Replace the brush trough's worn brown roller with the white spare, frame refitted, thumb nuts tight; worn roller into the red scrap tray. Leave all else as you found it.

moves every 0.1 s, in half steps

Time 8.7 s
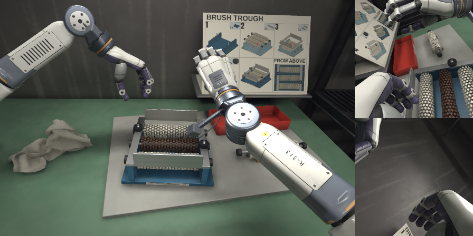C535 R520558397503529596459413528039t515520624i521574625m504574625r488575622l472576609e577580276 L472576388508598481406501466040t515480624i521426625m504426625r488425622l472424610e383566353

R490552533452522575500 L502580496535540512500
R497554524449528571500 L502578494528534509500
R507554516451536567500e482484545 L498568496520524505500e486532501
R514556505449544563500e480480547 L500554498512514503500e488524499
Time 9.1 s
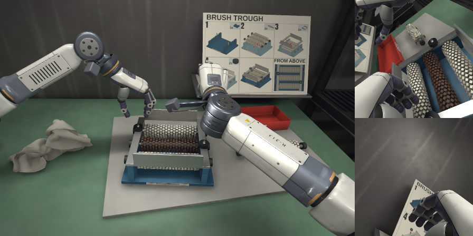C535 R521570401500560580511420559039t515520624i521574625m504574625r488575622l472576609e574577285 L472591388500600499401500487040t515480624i521426625m504426625r488425622l472424610e382574353

R516554493447550555500 L500536498e488514499
R517554475442554547500 L500518498e496508500
R514546455440556539500 L498506500500500500500
R507540434433554529500 L500500500
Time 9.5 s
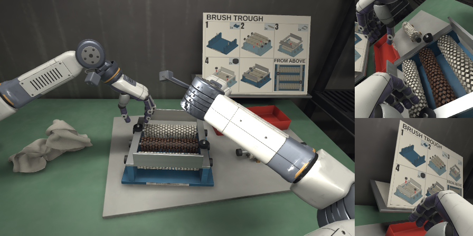C535 R524582393501586550556458571039t515520624i521574625m504574625r488575622l472576609e569573294 L471594388500600500401500488040t515480624i521426625m504426625r488425622l472424610e380576353

R498528416429550522500
R489520404431540513500e468454542
R485520409438530507500e477446525
R487532433454518502500e488450509 L500500500
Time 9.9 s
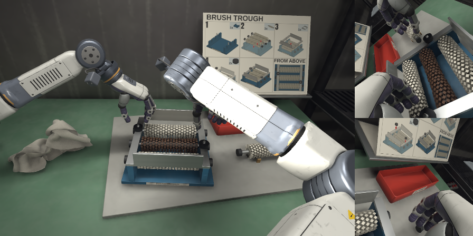C535 R522588374500600508576495564039t515520624i521574625m504574625r488575622l472576609e564565301 L472594388500600500401500488040t515480624i521426625m504426625r488425622l472424610e380576353

R492540460472510501500e496470500
R497536484e500484496
R500524496496500500500e502494496
R500512500e502494496
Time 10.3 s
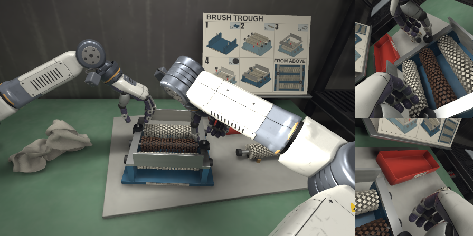C535 R521594370500600500578500563039t515520624i521574625m504574625r488575622l472576609e564561301 L472594388500600500401500488040t515480624i521426625m504426625r488425622l472424610e380576353

Re500500500
R500500500
hold
R500500500500502500500 L500502500500502500500
